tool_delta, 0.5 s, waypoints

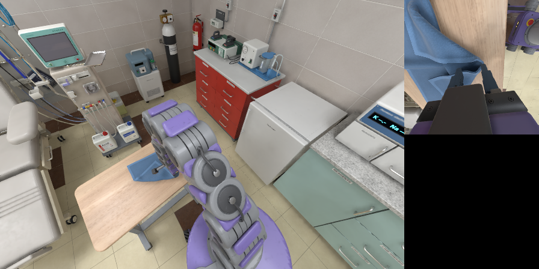R -165 850 379, -6 100 8, 66 9 -75, 44. Base. Head -22 52. Camera 1750, 0 79 61, 100 0 0

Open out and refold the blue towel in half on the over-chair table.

R501449458499498479530 B500500500
